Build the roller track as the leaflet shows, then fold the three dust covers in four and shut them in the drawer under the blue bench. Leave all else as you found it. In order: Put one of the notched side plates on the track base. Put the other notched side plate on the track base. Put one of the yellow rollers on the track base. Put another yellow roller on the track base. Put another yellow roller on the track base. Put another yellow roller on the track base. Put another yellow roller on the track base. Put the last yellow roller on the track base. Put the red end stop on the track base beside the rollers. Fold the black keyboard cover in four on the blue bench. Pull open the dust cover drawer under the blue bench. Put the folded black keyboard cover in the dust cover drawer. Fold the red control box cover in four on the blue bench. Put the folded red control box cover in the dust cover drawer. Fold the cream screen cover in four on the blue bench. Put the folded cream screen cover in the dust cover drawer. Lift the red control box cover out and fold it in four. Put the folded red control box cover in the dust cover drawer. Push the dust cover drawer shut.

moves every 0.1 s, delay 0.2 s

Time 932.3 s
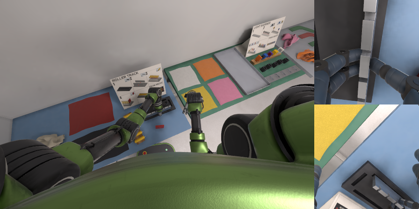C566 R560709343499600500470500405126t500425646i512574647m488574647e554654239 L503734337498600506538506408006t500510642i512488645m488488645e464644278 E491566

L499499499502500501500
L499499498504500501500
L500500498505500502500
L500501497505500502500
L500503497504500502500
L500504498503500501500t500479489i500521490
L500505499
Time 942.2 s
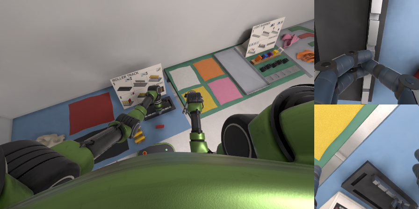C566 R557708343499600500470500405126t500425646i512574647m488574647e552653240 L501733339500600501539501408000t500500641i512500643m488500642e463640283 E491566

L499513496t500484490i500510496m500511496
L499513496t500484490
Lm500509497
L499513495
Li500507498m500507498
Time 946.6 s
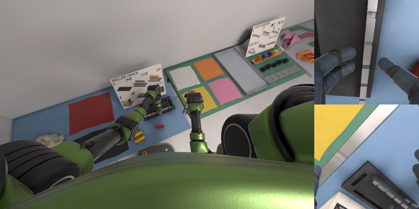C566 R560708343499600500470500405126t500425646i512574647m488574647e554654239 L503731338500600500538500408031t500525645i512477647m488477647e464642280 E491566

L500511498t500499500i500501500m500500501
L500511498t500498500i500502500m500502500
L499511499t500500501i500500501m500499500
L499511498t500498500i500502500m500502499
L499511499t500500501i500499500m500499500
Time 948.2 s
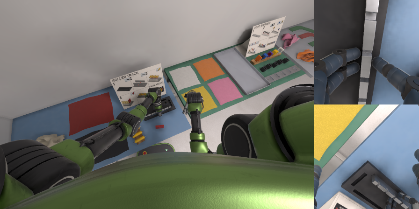C566 R560708343499600500470500405126t500425646i512574647m488574647e554654239 L503738337500600500538500408015t500516646i512484647m488484647e466639285 E491566

Lt500499500i500505500m500503500
Lt500488494i500508496m500509496
Lt500477487i500517492m500517492
Lt500469480i500523487m500524487
Lt500471482i500523488
Li500524488m500524488
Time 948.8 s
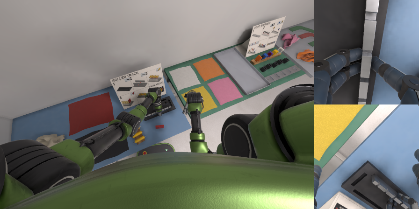C566 R560709343499600500470500405126t500425646i512574647m488574647e554654239 L503738337500600500538500408007t500511645i512487646m488487647e466639285 E491566

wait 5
L500498499
hold
hold
L500499499
L499500499
L499501499
L499502498
L499503498
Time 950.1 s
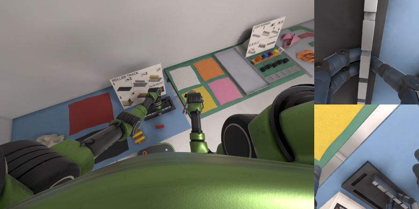C566 R560708343499600500470500405126t500425646i512574647m488574647e554654239 L503738337500600500538500408005t500510644i512487646m488487646e466639285 E491566

L500504498t500473484
L499505498
L499506497
L499507497
hold
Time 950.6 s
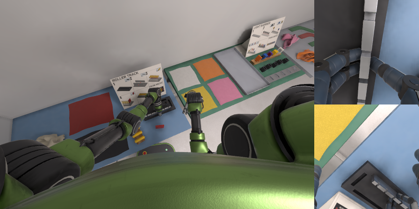C566 R557708343499600500470500405126t500425646i512574647m488574647e552653240 L501738337500600501539500408005t500510644i512487646m488487646e464638285 E491566

L499507497t500472483i500523489
hold
L499507497
hold
hold
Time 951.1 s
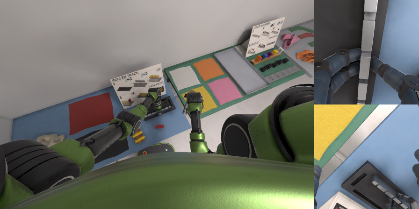C566 R557708343499600500470500405126t500425646i512574647m488574647e552653240 L501738338500600501538501408005t500510644i512487646m488487646e464638286 E491566

hold
L500507496
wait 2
L500507496
hold
L500507495
hold
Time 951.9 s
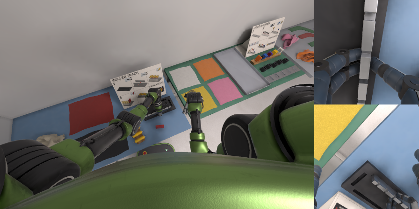C566 R557708343499600500470500405126t500425646i512574647m488574647e552653240 L502738338500600501539501408005t500510644i512487646m488487646e465638286 E491566

L500507495
L500507495
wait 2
L500506495
L500504496
L500503496
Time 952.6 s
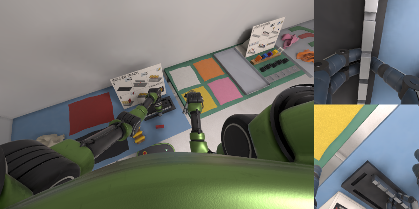C566 R557708343499600500470500405126t500425646i512574647m488574647e552653240 L502738337500600501539501408005t500509644i512487646m488487646e464639285 E491566

L500502497
L499501497
L499500497
L499499498
L499498498
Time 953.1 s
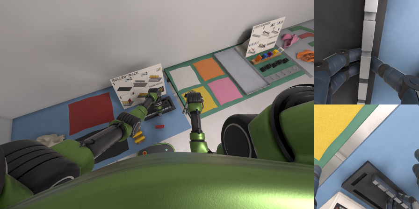C566 R557708343499600500470500405126t500425646i512574647m488574647e552653239 L502738337500600501539501408005t500510644i512487646m488487646e464639284 E491566

L499497498
L499496499
hold
hold
hold
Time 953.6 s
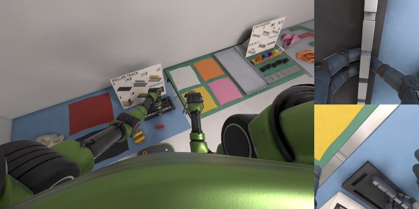C566 R560708343499600500470500405126t500425646i512574647m488574647e554654239 L503738337500600500538500408005t500510644i512487646m488487646e466640284 E491566

hold
hold
L500500498
hold
L500501498
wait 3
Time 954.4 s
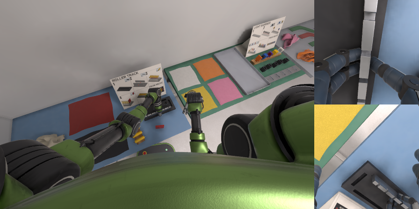C566 R560708343499600500470500405126t500425646i512574647m488574647e554654239 L504738337500600500538500408005t500509644i512487646m488487646e466640284 E491566

hold
Lt500485493i500512495m500513495
Lt500501500i500501500m500501500
Lt500501500i500499500m500499500
Lt500502500i500497500m500497500
Lt500502500i500496500m500496500
Lt500509500i500492500m500492500
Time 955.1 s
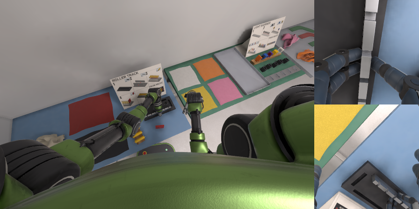C566 R560708343499600500470500405126t500425646i512574647m488574647e554654239 L504738337500600500538500408009t500512645i512486647m488486647e466640284 E491566

Lt500511500i500492500m500492500
Lt500509500
Lt500505500
Li500499500m500499500
hold
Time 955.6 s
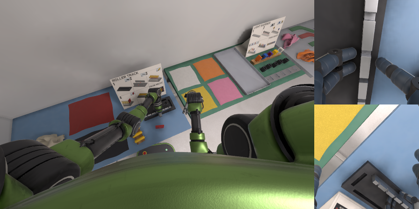C566 R560708343499600500470500405126t500425646i512574647m488574647e554654239 L504738337500600500538500408028t500522645i512477646m488477647e466640284 E491566

hold
hold
hold
L499500499
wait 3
L498491499t500502500i500499500m500499500
L498482500i500498500m500498500
L496476500
L494474499500499500500t500503500i500497500m500497500
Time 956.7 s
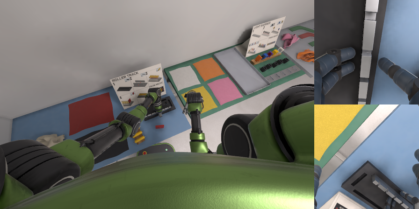C566 R560709343499600500470500405126t500425646i512574647m488574647e554654239 L503738337500600500538500408033t500525645i512476647m488476647e466640284 E491566

L490477498500495500500
L485480497500490500500t500504500i500496500m500496500
L479484495500484500500t500504500i500496500m500496500
L474486494500480500500t500504500i500496500m500496500
L470488493500477500500t500505500i500496500m500496500
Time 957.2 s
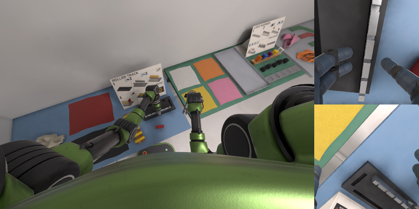C566 R557708342499600500470500405126t500425646i512574647m488574647e552653239 L498728337500600500544500410041t500530645i512471647m488471647e460644277 E491566

L468489493500476500500i500496500m500496500
L468490493500476500500t500505500i500495500m500495500
L468491493500476500500
L468491493500476500500t500505500i500494500m500494500
L468491493500476500500i500496500m500496500
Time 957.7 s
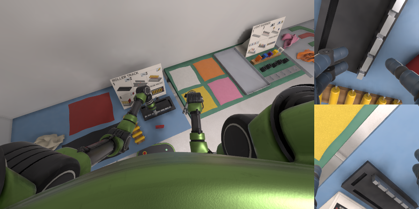C566 R560708343499600500470500405126t500425646i512574647m488574647e554654240 L489724335500600500569500427054t500536645i512465647m488465647e454650267 E491566

L468490493500476500500t500506500i500494500m500494500
L468490494500476500500t500504500i500496500m500496500
L467491496500476500500t500505500i500495500m500495500
L467492498500476500500
L467493501500476500500t500505500i500495500m500495500
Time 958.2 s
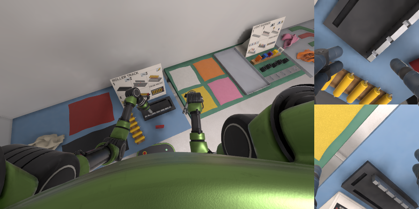C566 R557708343499600500470500405126t500425646i512574647m488574647e552653239 L474720332500600500589500453067t500543645i512459647m488459647e446652257 E491566

L466493503500476500500
L466493504500476500500t500505500i500495500m500495500
L466493505500476500500
L466493505500476500500t500505500i500495500m500495500
L466493505500476501500
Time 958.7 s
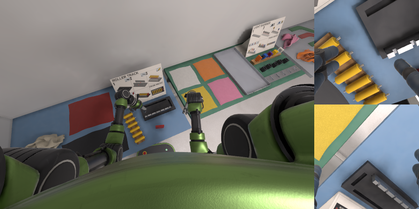C566 R557708343499600500470500405126t500425646i512574647m488574647e552653239 L461718333501600500599499484080t500549645i512452647m488452647e443654250 E491566

L466493505500476501500t500505500i500495500m500495500
L466493505500476501500
L466494505500476500500t500505501i500495500m500495500
L466494505501476500500
L466493505501476500500t500504500i500495500m500495500
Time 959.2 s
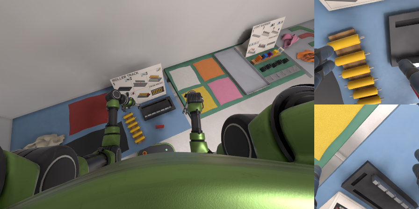C566 R557708343499600500470500405126t500425646i512574647m488574647e552653239 L448715336501600500599500517092t500555645i512446647m488446647e442654247 E491566

L466493505500476501500t500504500i500495500m500495500
L466493505500476501500t500504500i500495500m500495500
L466493505500476501500t500505500i500495500m500495500
L466493505500476500500t500504500i500496500
L466493505500476500500t500505500i500495500m500495500
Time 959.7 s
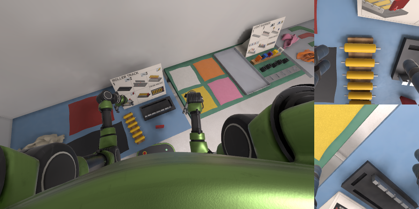C566 R557708343499600500470500405126t500425646i512574647m488574647e552653239 L435713338501600500588499547106t500562646i512439647m488439647e441654246 E491566

L466493505500476500500
L466493505500476501500t500504500i500495500m500495500
L466493505500476501500
L466493505500476501500t500504500i500496500m500496500
L466493505501476500500
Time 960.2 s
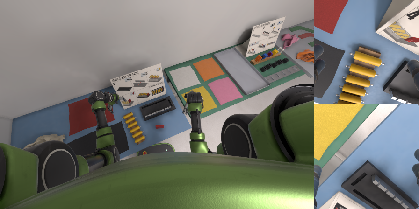C566 R557708343499600500470500405126t500425646i512574647m488574647e552653239 L421710340501600500568500573120t500569646i512432647m488432647e440654246 E491566

L466493505501476500500t500505500i500496500m500496500
L465493505500476500500
L467494505500478501500
L476495503500484501500
hold
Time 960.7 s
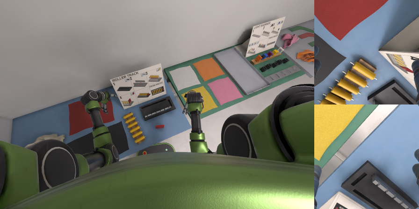C566 R558708343499600500470500405126t500425646i512574647m488574647e552653239 L408708342501600500541499591126t500575646i512426647m488426647e438654248 E491566

L495498500
hold
hold
hold
hold
hold
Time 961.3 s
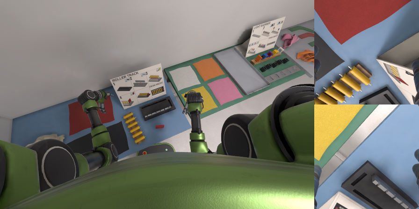C566 R560708343499600500470500405126t500425646i512574647m488574647e554654240 L406708344500600500531500595126t500576646i512426647m488426647e439654250 E491566

L501500499
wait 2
L501499499 B500497502
B501487509
B501473519
B502460528
B503450535
B504443540
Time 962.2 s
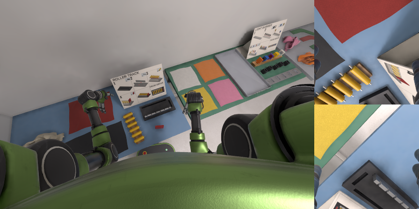C566 R559707344500600500471500404126t500425646i512574647m488574647e556653241 L405708343501600500530499595126t500576646i512426647m488426647e441654249 E491566

L502499500 B505439543
L499500500500499500500 B505440542
B504444540
B503452534
B503463527
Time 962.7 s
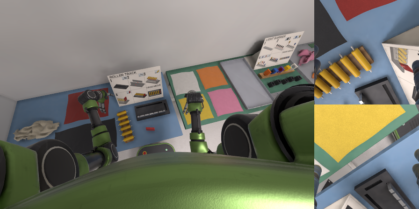C566 R562710343499600500471500404126t500425646i512574647m488574647e557655240 L408709342500600500530500595126t500576646i512426647m488426647e442655248 E491566

B502476517
B500488508
B500490506
B502482511
B505467519
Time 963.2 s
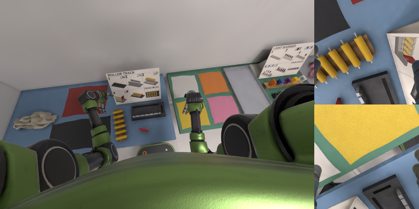C566 R561709345499600500470500405126t500425646i512574647m488574647e555654241 L407707345500600500530500595126t500576646i512426647m488426647e440654251 E491566

B506454526
B507445530
B508441532
B508441532
B507446531
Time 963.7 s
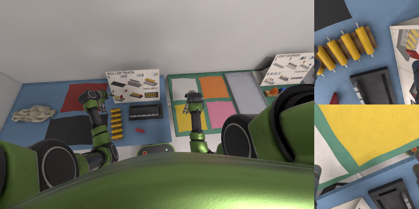C566 R565705348500600500471500404126t500425646i512574647m488574647e561650245 L411704347500600500530500596126t500576646i512426647m488426647e446650253 E491566

B506456526
B505468519
B502481511
hold
hold
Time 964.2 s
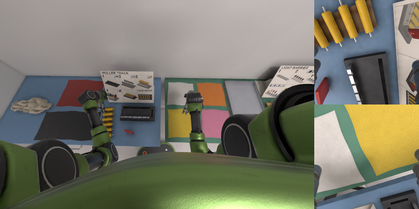C566 R557707344499600500470500405126t500425646i512574647m488574647e551652241 L403706344500600500530500595126t500576646i512426647m488426647e436652250 E491566

hold
hold
hold
hold
hold
